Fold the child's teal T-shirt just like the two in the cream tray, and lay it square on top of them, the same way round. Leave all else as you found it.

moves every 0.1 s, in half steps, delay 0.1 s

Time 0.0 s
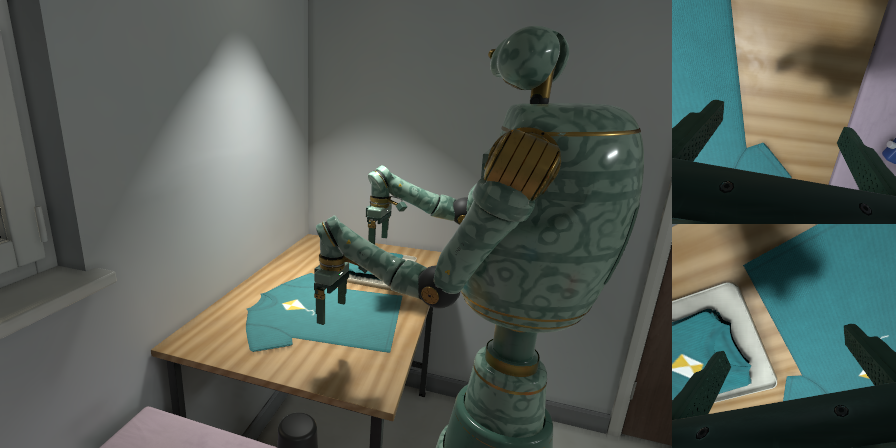C518 R541627590499600500456500410110e610595578 L503644496501600499456500410110e561604456

hold
Le495500493
Le485502481
Le480502474
R501498498
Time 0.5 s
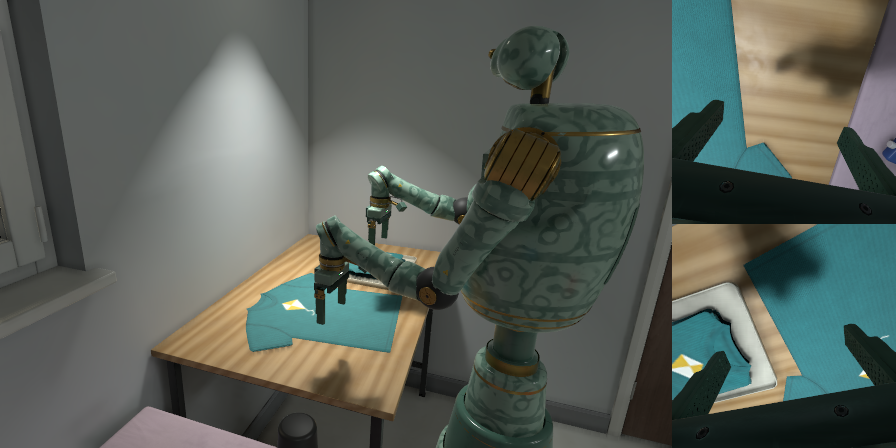C518 R541627590499600500456500410110e610595578 L503644496500600499456499410110e560604454

hold
hold
hold
hold
hold
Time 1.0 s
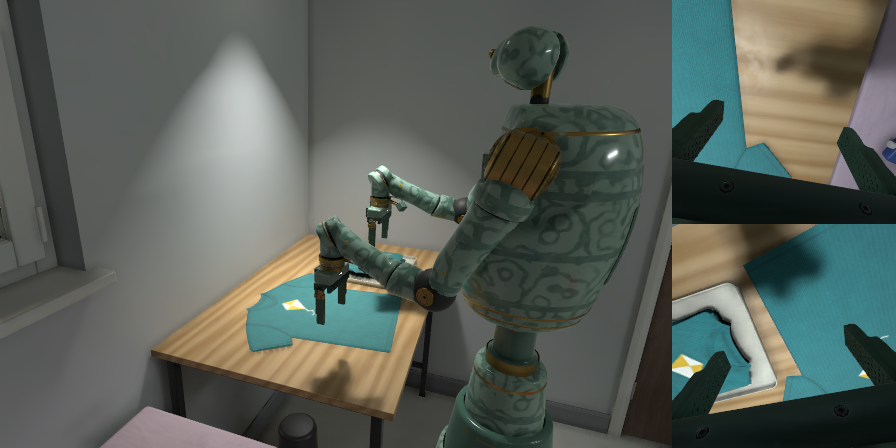C518 R541627590499600500456500410110e610595578 L503644496500600499456499410110e558604452

B500499504
B501497512
B501494523
B501491534
B502488544
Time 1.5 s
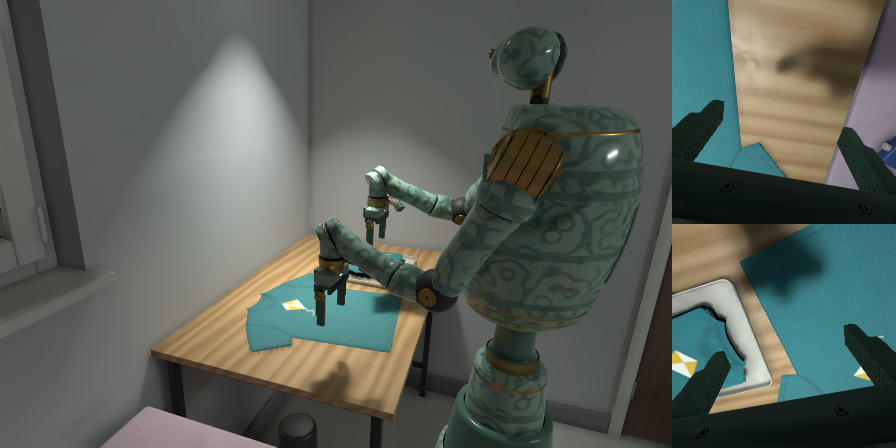C518 R538627589499600500459500409110e607595579 L503644493501600499459500409110e559604451

L503498499 B503485552
B503483560
B504482567
B504480574
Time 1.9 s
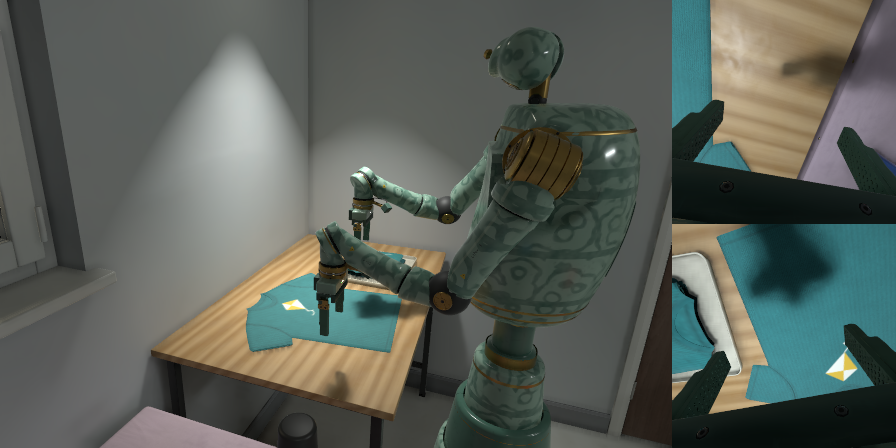C518 R525627582499600500472500404110e594595582 L504644482501600499472500404110e566604449

B505479577
B505478581
B505477583
B505477584
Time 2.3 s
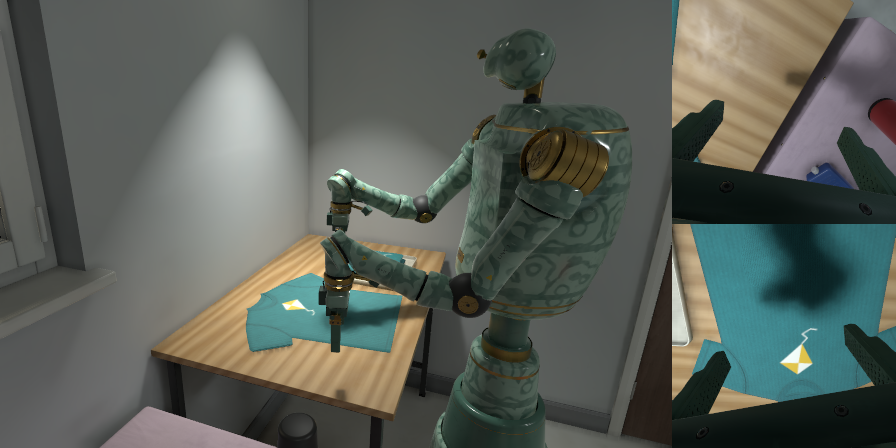C518 R509627569499600500491500400110e574595582 L508644467501600500491500400110e576604447

B505478582
B505478581
B504479577
B504481569
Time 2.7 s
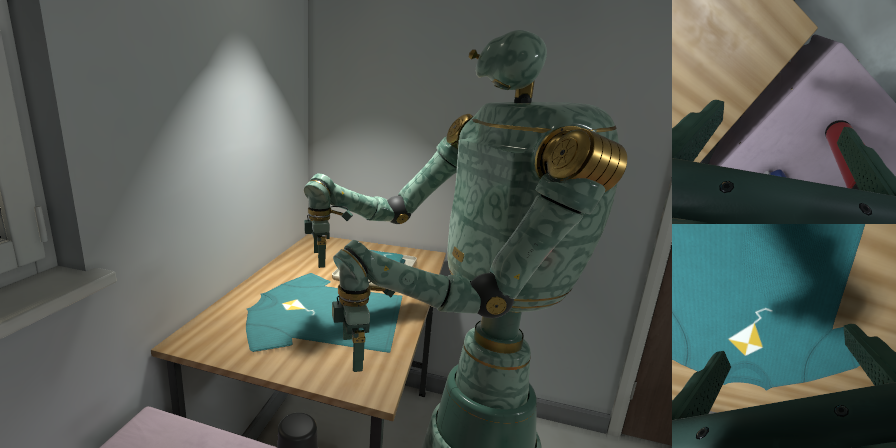C518 R492627550499600500515500401110e553595578 L516644451501600500516500401110e587604447

B503483564
B503484557
B503487548
B502489539
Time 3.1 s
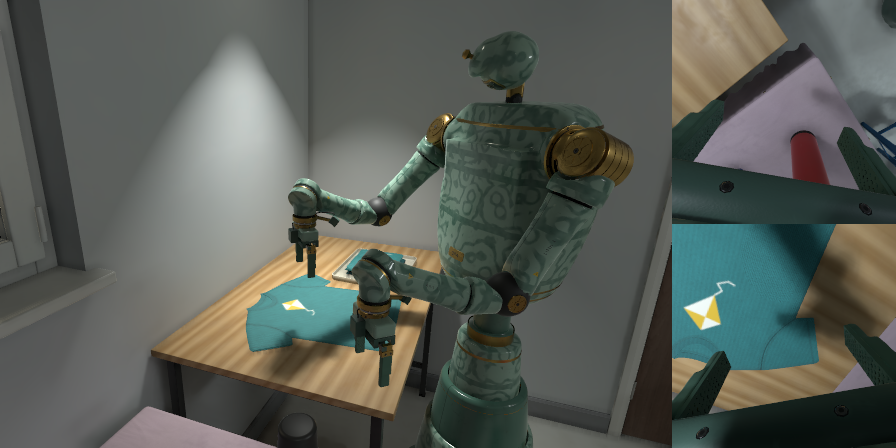C518 R482627529500600500536500407110e537595572 L526644438501600500537500407110e596604449

B501493528
B501495518
hold
hold
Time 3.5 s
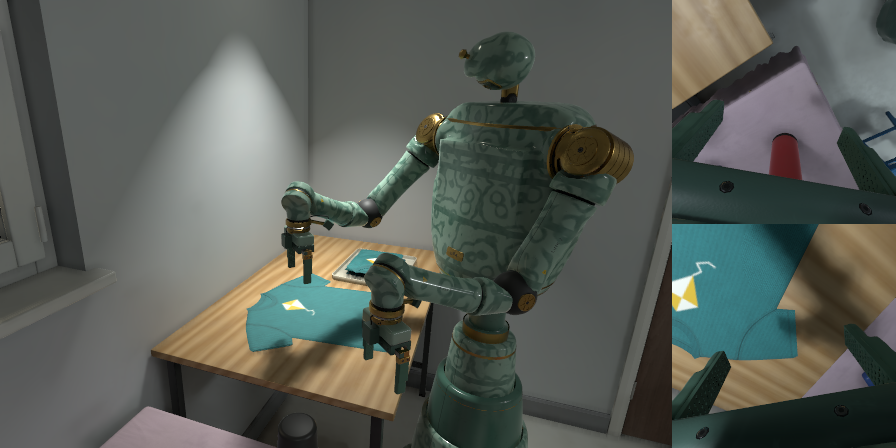C518 R479627520500600500545500410110e530595567 L532644433501600500545500411110e599604450

hold
hold
hold
R500500500500496500500 L500498504
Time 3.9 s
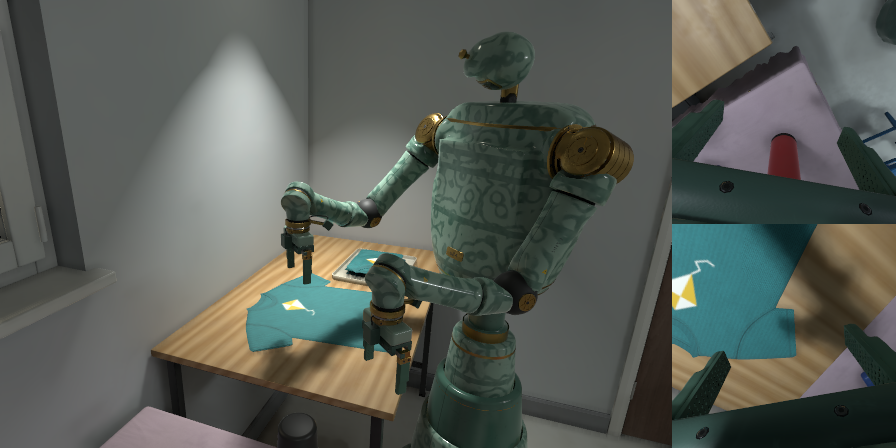C518 R479627520499600500545500411110e530595567 L532644433501600500545500411110e599604451

R498500499500490500500 L502498510500502500500
R494498499500484500500 L503496515500504500500
R492498498500478500495 L503496520500506500495
R492500498500472500500 L503494524500506500500
